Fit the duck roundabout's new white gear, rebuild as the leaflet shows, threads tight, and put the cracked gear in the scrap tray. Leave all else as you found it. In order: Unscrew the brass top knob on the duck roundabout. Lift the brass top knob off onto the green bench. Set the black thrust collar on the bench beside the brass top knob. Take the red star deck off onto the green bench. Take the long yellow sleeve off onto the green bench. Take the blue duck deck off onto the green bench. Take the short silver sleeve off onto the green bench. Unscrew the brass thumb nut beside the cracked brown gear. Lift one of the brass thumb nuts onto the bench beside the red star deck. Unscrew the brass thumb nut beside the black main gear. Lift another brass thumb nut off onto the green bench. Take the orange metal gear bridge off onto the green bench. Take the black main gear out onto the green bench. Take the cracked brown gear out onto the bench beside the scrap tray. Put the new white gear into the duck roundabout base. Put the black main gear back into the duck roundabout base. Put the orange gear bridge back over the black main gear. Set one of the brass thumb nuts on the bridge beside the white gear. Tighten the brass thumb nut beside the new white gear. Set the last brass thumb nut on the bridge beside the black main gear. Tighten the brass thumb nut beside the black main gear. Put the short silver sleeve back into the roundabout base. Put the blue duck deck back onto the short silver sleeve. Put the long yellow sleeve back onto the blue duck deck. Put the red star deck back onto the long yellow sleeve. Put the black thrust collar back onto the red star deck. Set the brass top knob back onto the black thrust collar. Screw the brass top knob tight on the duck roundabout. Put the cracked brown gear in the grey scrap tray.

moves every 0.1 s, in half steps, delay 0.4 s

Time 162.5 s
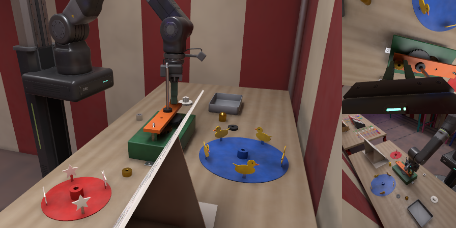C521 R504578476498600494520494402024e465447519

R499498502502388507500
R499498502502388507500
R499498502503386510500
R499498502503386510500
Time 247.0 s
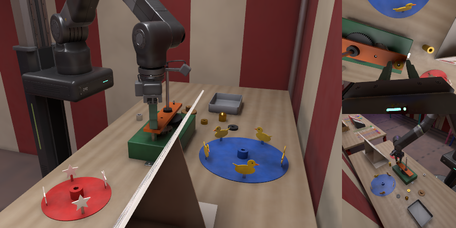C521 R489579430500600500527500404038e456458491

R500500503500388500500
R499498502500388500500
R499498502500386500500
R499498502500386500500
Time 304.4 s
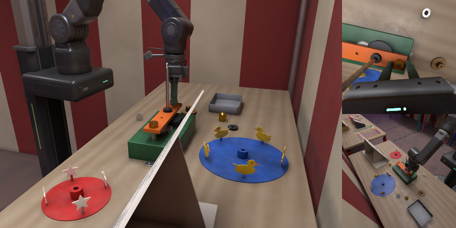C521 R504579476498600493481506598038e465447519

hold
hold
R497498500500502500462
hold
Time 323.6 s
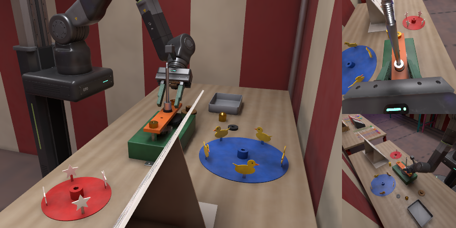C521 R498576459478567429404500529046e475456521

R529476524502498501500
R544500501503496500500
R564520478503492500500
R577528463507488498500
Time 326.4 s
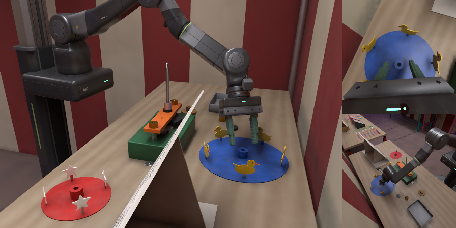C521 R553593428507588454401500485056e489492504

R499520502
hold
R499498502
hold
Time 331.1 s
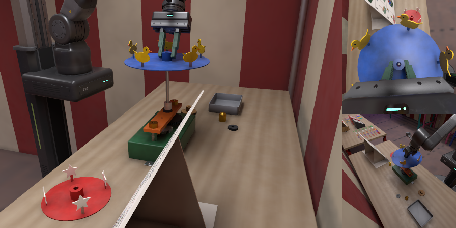C521 R499539460486588456404500529028e449432529

R499580502
R499580502
R498564503
R498546503
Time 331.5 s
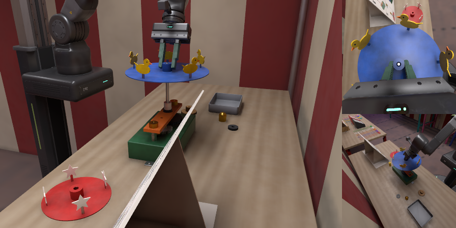C521 R499550460486588455404500529028e455437526

R499530502
R497522500
R499510502
hold
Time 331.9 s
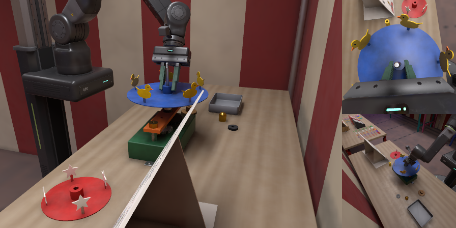C521 R499566460486588455404500529028e462443522

hold
hold
R497498500500500500528
hold
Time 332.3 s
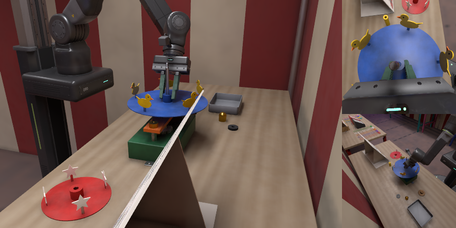C521 R499570460486588455404500529028e464445521

hold
hold
hold
hold
R499486502
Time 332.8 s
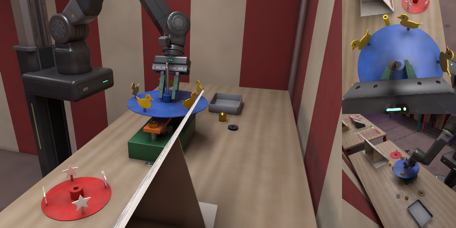C521 R499570460486588455404500529052e464445521

R499462504
R504438515
R509418532
R514406535503498500490
R515398526507494498500
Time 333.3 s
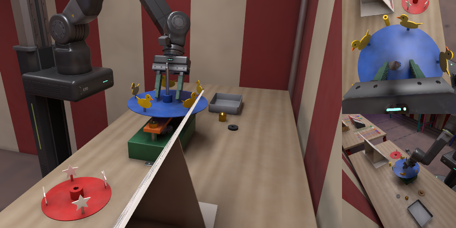C521 R499568460486588455404500529056e462443522

R511406508512492497500
R500424487515490496500
R483454460517490498500
R467482433520492497500
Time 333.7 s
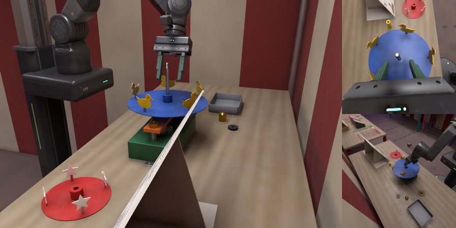C521 R501551465487589456404500528056e453434530

R456502415521492495500
R451510409521492495500
R449512407521490495500
R451512409521490495500
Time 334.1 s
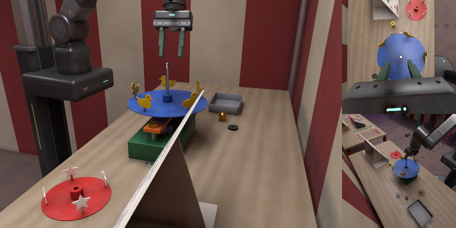C521 R500537460492594466402500521046e445431527

R452518410520492497500
R459528410518492499500
R473544413518494499500
R485562419516496499500
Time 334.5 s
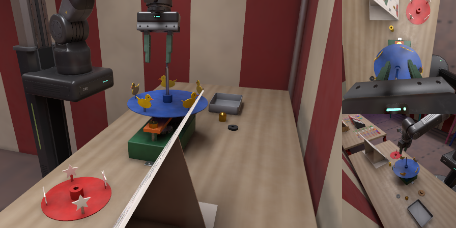C521 R490540441497598481401500515046e443435513

R500576430511498498500
R515586446
R527592457503500500500
R533594465500502500500
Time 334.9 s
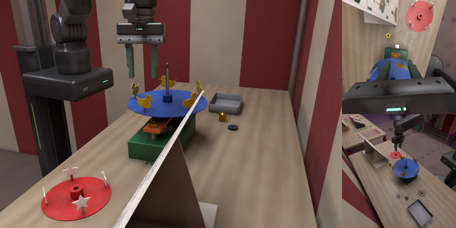C521 R483547421499600495400500510046e446448495

R535594466
R535592469498502499500
R531582475
R521564485498502499500
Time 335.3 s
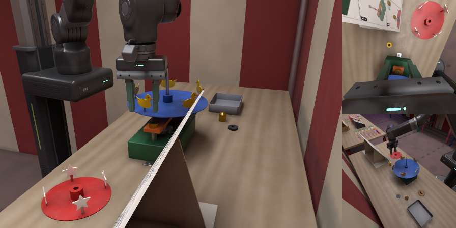C521 R487566410500600501400500509046e453465482

R510538493498502499500
hold
hold
hold
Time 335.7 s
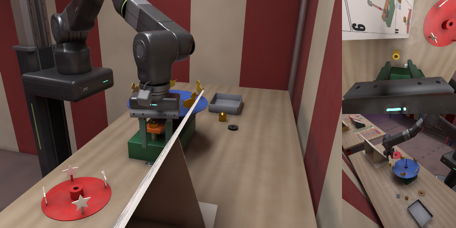C521 R494585403500600500401500511046e459481475

hold
hold
hold
R500498503
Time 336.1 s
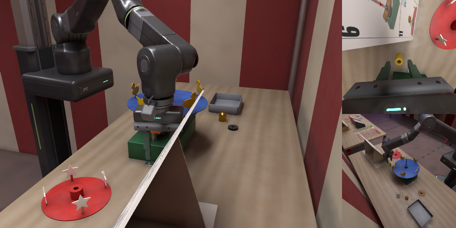C521 R494589402500600500401500511046e459483475

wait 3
R499516504
R499536504
R498544503
R499538502
R499522502
hold
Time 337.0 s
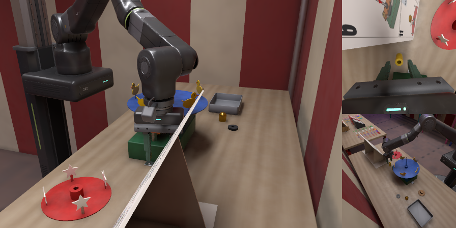C521 R495592403500600500401500511046e460485474

hold
hold
R499498502500500500460
R499498502500500500460
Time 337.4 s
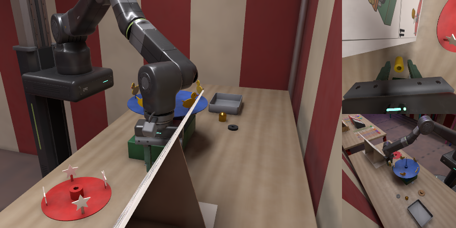C521 R494598403500600500401500511046e461489473

R500498503500500500460
hold
R500498503500500500460
R498498503500500500477
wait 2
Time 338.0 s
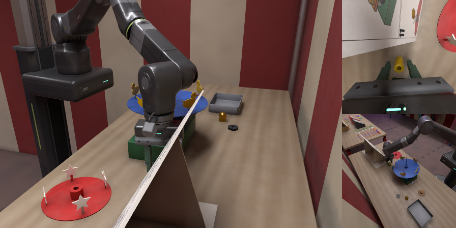C521 R495598403500600500401500511024e461489473

R499494502
R499490502
R499478502
R499462504
R502442511497498500500
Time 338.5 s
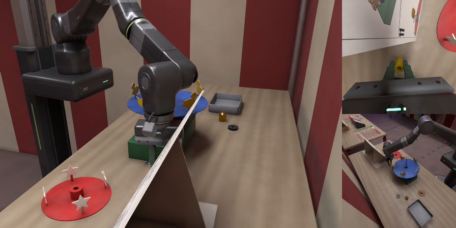C521 R494598403500600500401500511023e461488473

R504422525494492501500
R506410539494488501500
R507404545492488501500
R507404548492486501500
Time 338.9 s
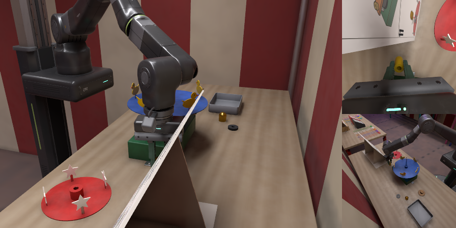C521 R494593403500600500401500511023e460483475

R507404548493486500500
R506406549493486500500
R505406551494488501500
R506408556497490500500
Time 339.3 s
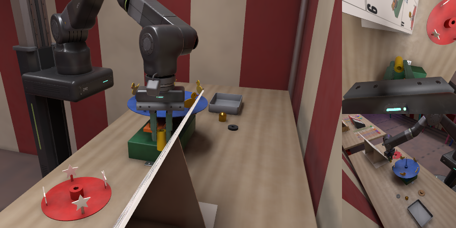C521 R496574411500600494400500503023e457465485

R506412562504492501500
R504418572512494501500
R502426581519498501500
R502434588520502503500
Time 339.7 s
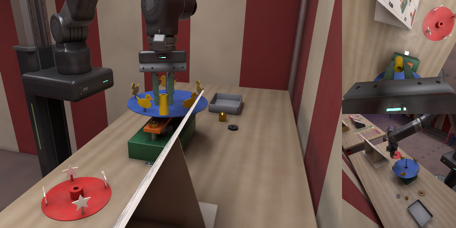C521 R497554421501599490400500493023e453450498

R503440594520504503500
R503456594513504502500
R502476591500504500500
R503498577493502500500
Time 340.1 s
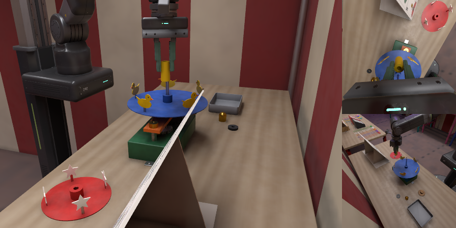C521 R498538436500600498400500490023e448440508

R501514553491500498500
R499520524
R498510509
hold
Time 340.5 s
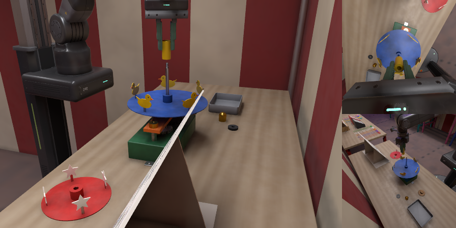C521 R499530455500600503400500493023e443433519

R498498503
hold
hold
hold
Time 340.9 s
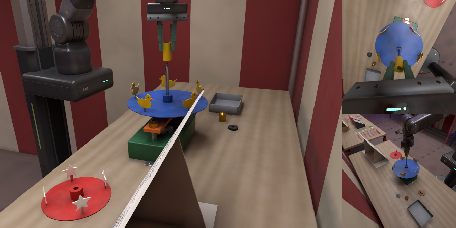C521 R499533460500600500400500493023e443432521

R497500500
hold
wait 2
R500500503
R500504503
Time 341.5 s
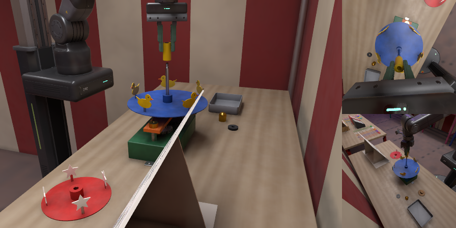C521 R499533460500600500400500493023e443432521

R500514503
R499524502
R499536502
R499546502
R499564502
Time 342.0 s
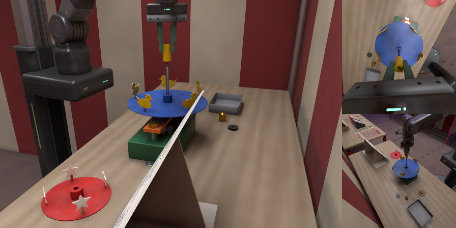C521 R499534460500600500400500493023e444432521

R499578502
R499572502
R499554502
R499536502
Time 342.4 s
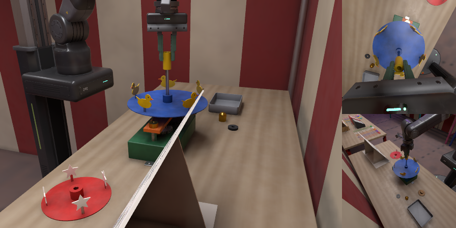C521 R499543460500600500400500493023e448435518

R498528503
R498514503
hold
hold
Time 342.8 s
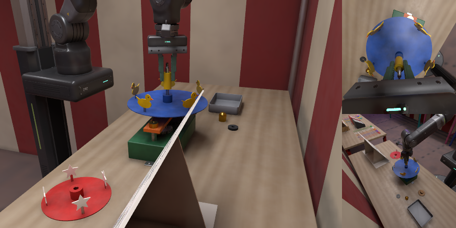C521 R499557460500600500400500493023e453440514

R499500502500502500523
hold
hold
hold
hold
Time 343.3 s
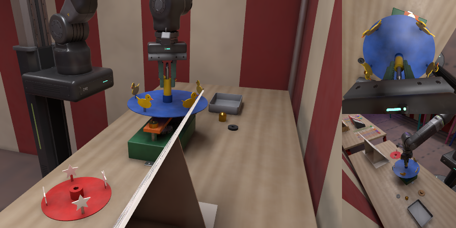C521 R499560460500600500400500493023e453441514

hold
R499486502
R499464502
R499436502
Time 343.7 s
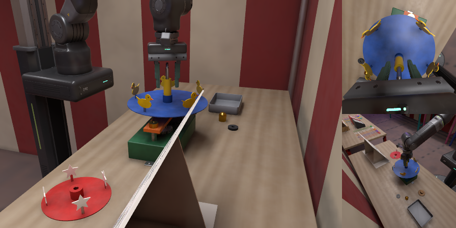C521 R499560460500600500400500494046e453441513

R499414502
R497412500
R497424498
R492450487504500501506
R485478469509502502500
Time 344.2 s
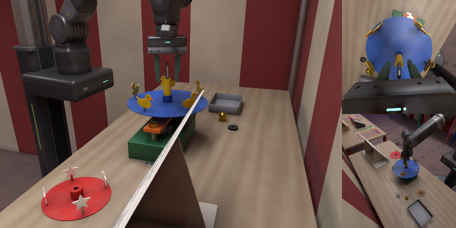C521 R499551460500600500400500494046e449436517

R474506448512502501500
R460524430
R449536425503496500500
R442544424497494500500
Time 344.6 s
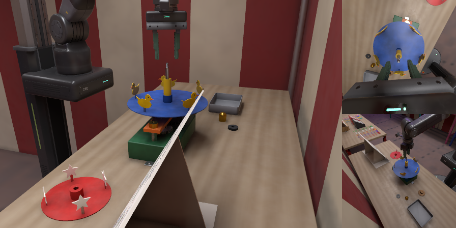C521 R498537458500600502400500494046e445434517

R440546426493492500500
R440548426491490498500
R442548427491490498500
R442548427490492500500
